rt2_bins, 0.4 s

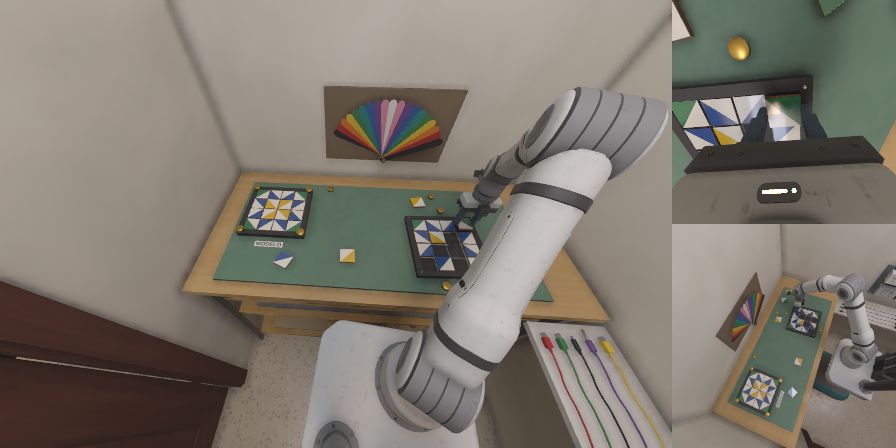R 567 -209 56, 0 0 -100, 13 -99 0, 47. Base. Camera -2 162 672, 61 10 -78, 16 -99 0

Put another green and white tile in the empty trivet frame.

0 128 128 125 128 128 128 170 128 128 128
